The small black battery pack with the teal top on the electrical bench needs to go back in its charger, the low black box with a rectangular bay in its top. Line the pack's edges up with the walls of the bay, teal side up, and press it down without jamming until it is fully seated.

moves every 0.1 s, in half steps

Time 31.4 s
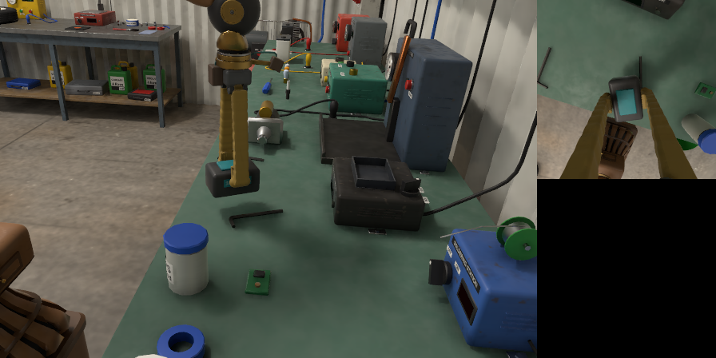C527 R486602455499600500542500409070

R582458509501464498500
R584462510499464497500
R585466508499464497500
R585468508501466498500
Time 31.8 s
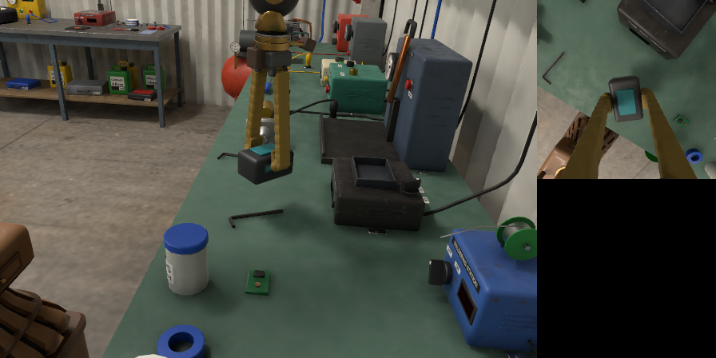C527 R502595457500600500562500422070

R585472508501466498500
R586472509499464497500
R586474509499464497500
R586476509501466498500
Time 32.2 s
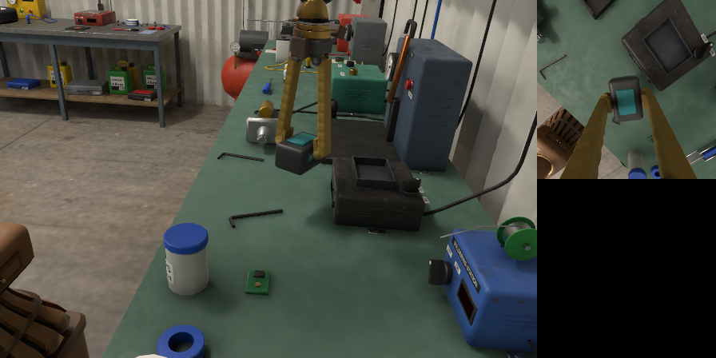C527 R523588459499600500583501444070

R587480507501466498500
R589482508499464497500
R589484508499464497500
R589486508499466497500
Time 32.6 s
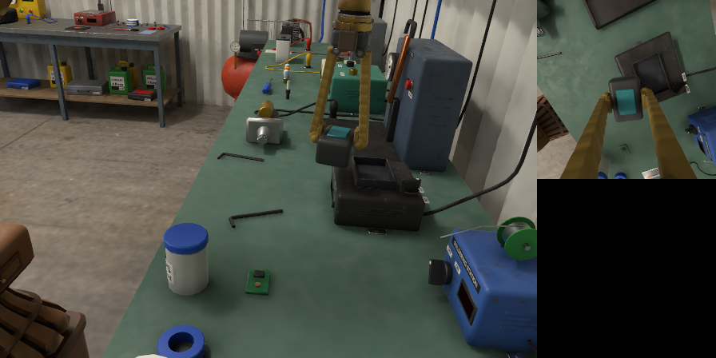C527 R542585462499600500595501468070

R583492507501468498500
R573500508501470498500
R560508506501478498500
R542516505499488497500
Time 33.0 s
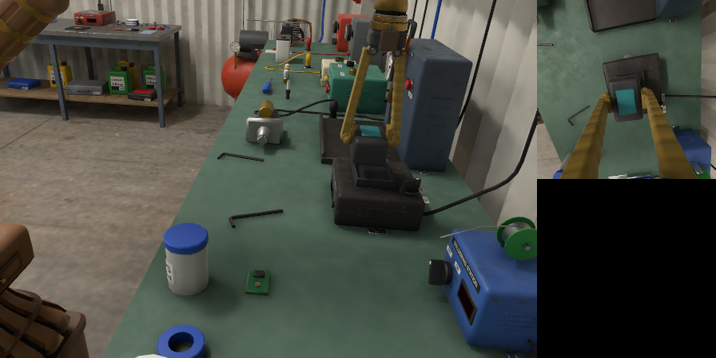C527 R558585463499600501599501489070

R522514502499494497500
R509504501
hold
hold
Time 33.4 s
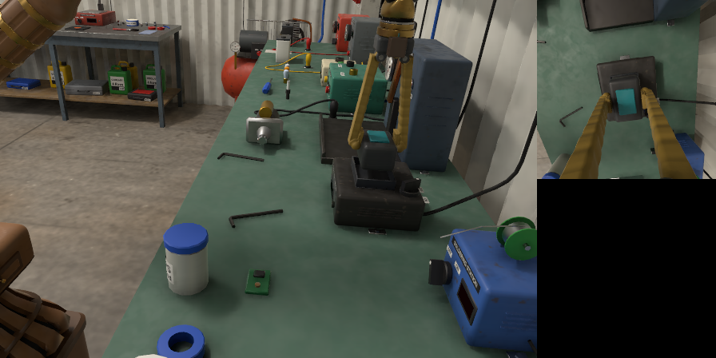C527 R561588464500600500600500492070

hold
R498506496
R497516493
R498522496
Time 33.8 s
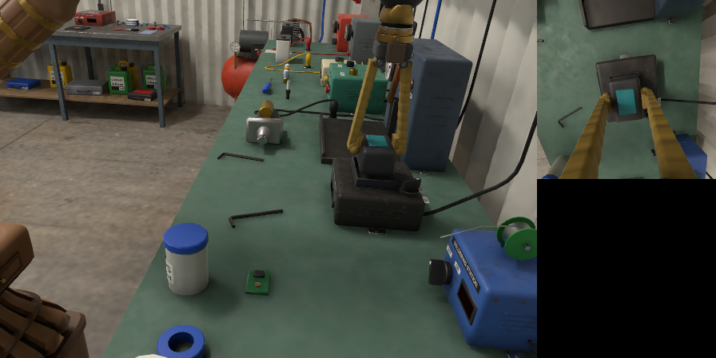C527 R561591463500600500600500492070

R498520499
R500522500
R500520500
R500516500
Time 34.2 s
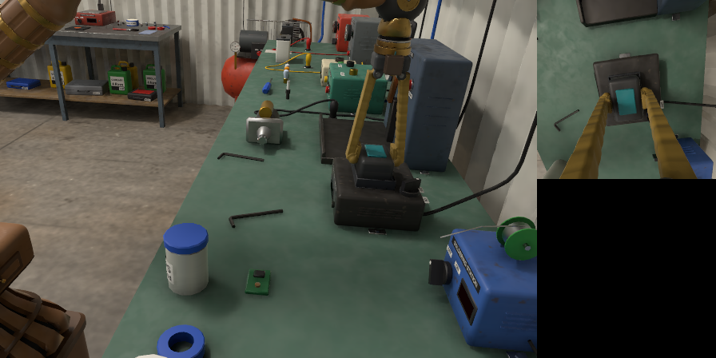C527 R561596463500600500600500492070

R500512500
R501508498500500500500
R500508500
hold
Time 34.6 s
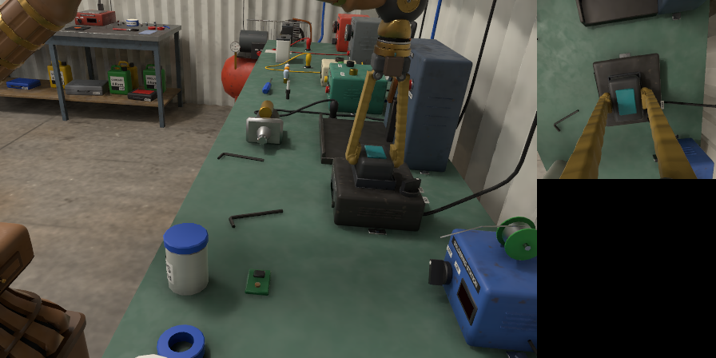C527 R561596463500600500600500492070

hold
R500512500500500500531
hold
hold
hold
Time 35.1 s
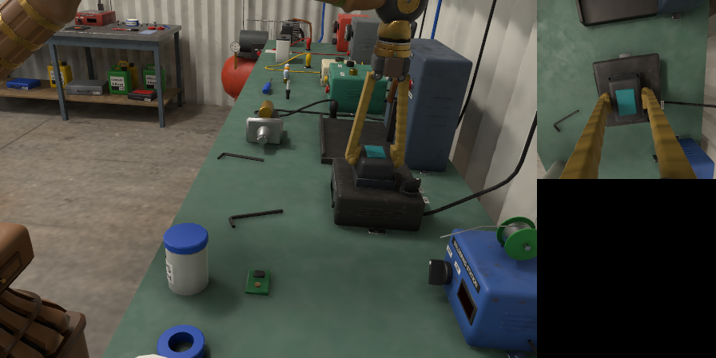C527 R561597463500600500600500492074

hold
hold
hold
hold
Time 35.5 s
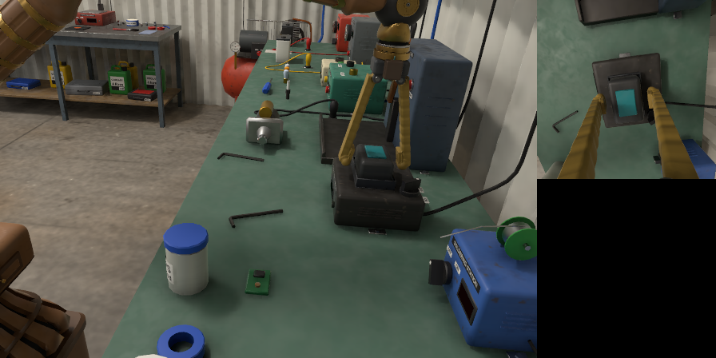C527 R561598463500600500600500492101

R500496500
R500478500
R500456500
R500436500
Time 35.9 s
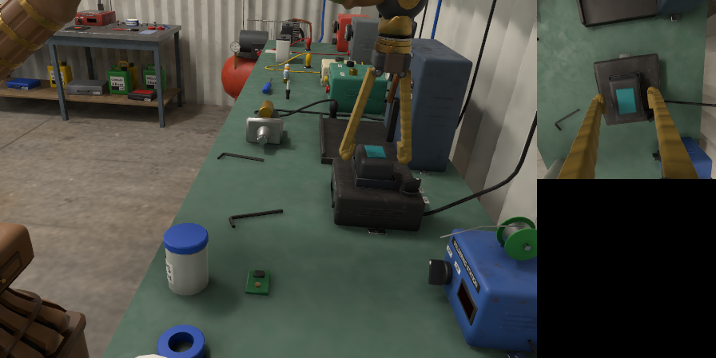C527 R561593463500600500600500492101

R500424500
R500416500
R500418500
R500432500
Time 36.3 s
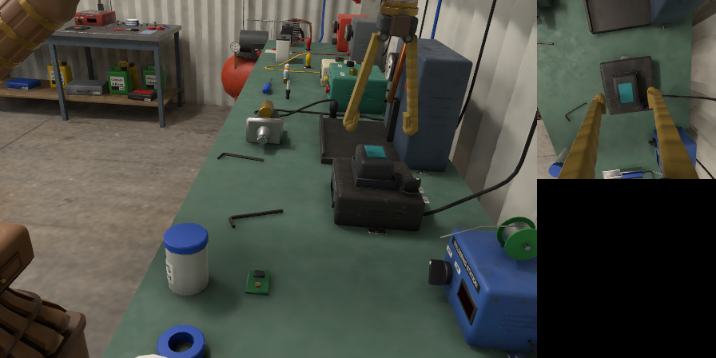C527 R561576463501600500600500492101

R500448500
R498472499
hold
R500500500
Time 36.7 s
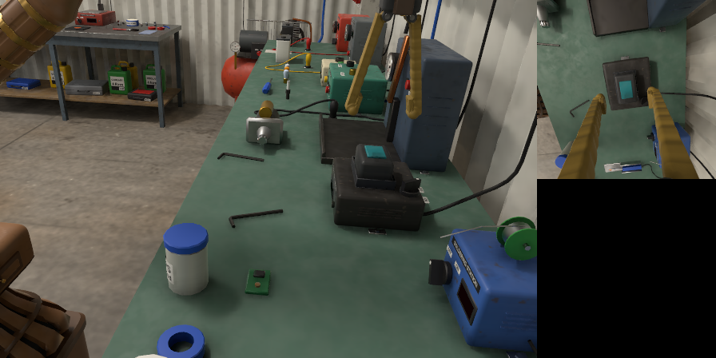C527 R561569463500600500600500492101

hold
hold
hold
hold
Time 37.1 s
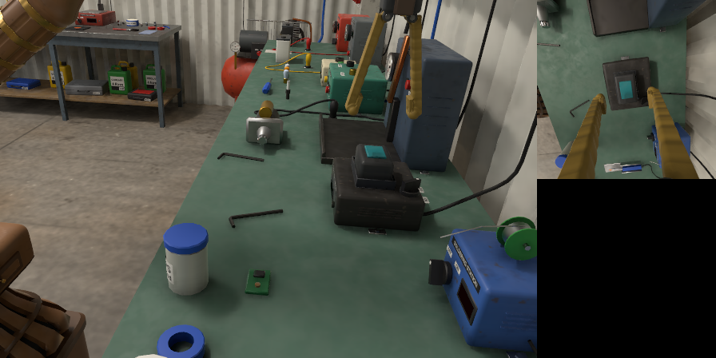C527 R561569463500600500600500492101

hold
hold
hold
hold
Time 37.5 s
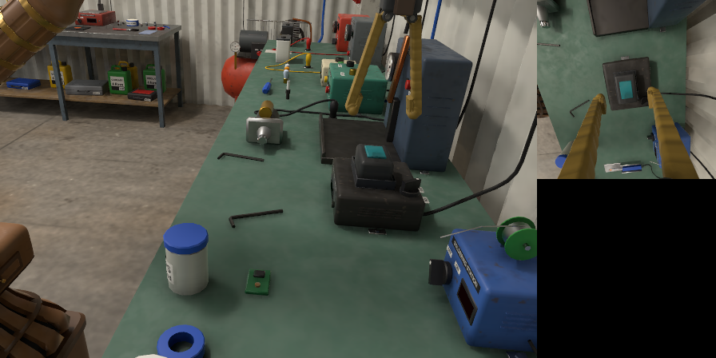C527 R561569463500600500600500492101

done
